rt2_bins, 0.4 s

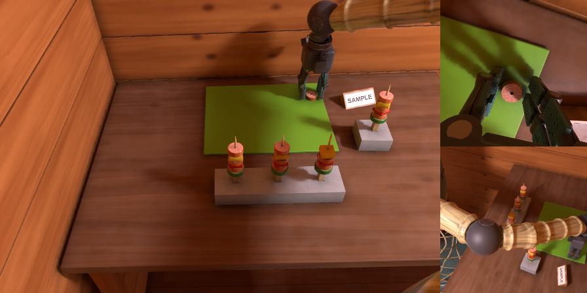R 873 -371 33, 0 0 -100, -37 -93 0, 43. Base. Camera 128 192 725, 66 -23 -72, -36 -93 -4

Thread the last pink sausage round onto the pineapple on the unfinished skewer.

0 128 128 126 128 128 128 182 128 128 128
